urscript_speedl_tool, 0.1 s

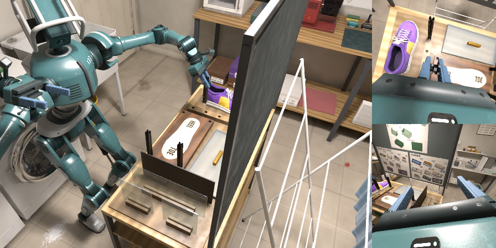R -371 535 666, 98 8 -19, -15 -34 -93, 110. L 123 795 1114, 49 84 -24, -45 1 -89, 18. Base. Camera 1028, 2 69 73, 100 -2 0

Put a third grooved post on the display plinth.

speedl(in_tool([0.000, 0.000, 0.000, 0.00, 0.00, 0.00]), a=5) # right
rq_move(0) # right
speedl(in_tool([-0.176, 0.073, -0.109, 0.00, 0.00, 0.00]), a=5) # left
rq_move(254) # left
set_base([0.000, 0.000, 0.00])
